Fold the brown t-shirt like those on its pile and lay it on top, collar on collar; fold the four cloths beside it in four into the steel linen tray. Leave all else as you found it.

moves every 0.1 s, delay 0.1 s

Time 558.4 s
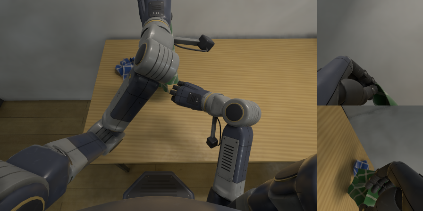C560 R518622328504579562404487523029t515525624i521569625m504569626r488569622l473572609e533628233 L498562363503561579504579439000t519451623i522442628m505459622r488453621l473452609e454615289 E500560

hold
hold
hold
hold
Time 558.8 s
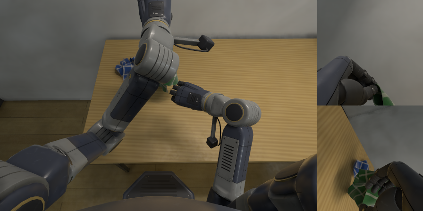C560 R518622328504579562404487523029t515525624i521569625m504569626r488569622l473572609e533628233 L498562363503561579504579439000t519451623i522442628m505459622r488453621l473452609e454615289 E500560

hold
hold
hold
hold
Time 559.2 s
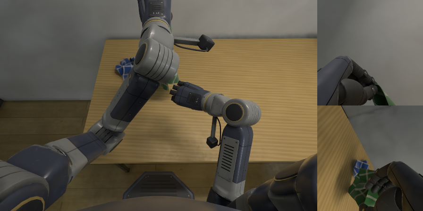C560 R518622328504579562404487523029t515525624i521569625m504569626r488569622l473572609e533628233 L498562363503561579504579439000t519451623i522442628m505459622r488453621l473452609e454615289 E500560

hold
hold
hold
hold
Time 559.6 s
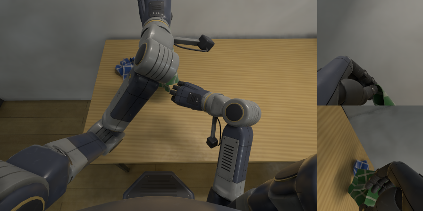C560 R518622328504579562404487523029t515525624i521569625m504569626r488569622l473572609e533628233 L498562363503561579504579439000t519451623i522442628m505459622r488453621l473452609e454615289 E500560

hold
hold
hold
hold
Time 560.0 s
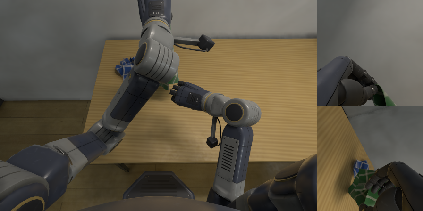C560 R518622328504579562404487523029t515525624i521569625m504569626r488569622l473572609e533628233 L498562363503561579504579439000t519451623i522442628m505459622r488453621l473452609e454615289 E500560

hold
hold
hold
hold
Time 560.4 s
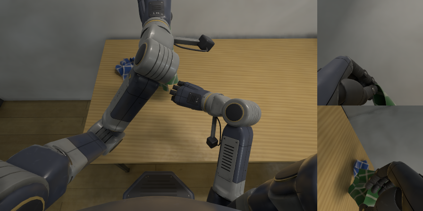C560 R518622328504579562404487523029t515525624i521569625m504569626r488569622l473572609e533628233 L498562363503561579504579439000t519451623i522442628m505459622r488453621l473452609e454615289 E500560

hold
hold
hold
hold
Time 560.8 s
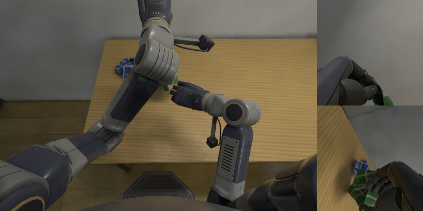C560 R518622328504579562404487523029t515525624i521569625m504569626r488569622l473572609e533628233 L498562363503561579504579439000t519451623i522442628m505459622r488453621l473452609e454615289 E500560

hold
hold
hold
hold
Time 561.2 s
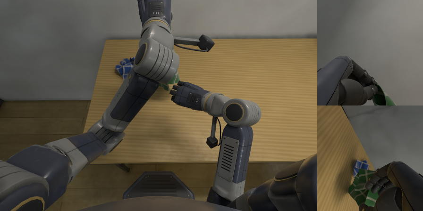C560 R518622328504579562404487523029t515525624i521569625m504569626r488569622l473572609e533628233 L498562363503561579504579439000t519451623i522442628m505459622r488453621l473452609e454615289 E500560

hold
hold
hold
hold
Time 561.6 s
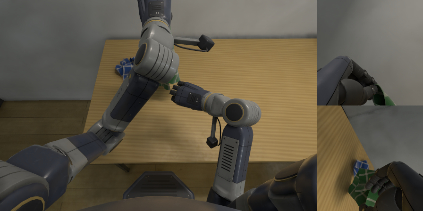C560 R518622328504579562404487523029t515525624i521569625m504569626r488569622l473572609e533628233 L498562363503561579504579439000t519451623i522442628m505459622r488453621l473452609e454615289 E500560

hold
hold
hold
hold
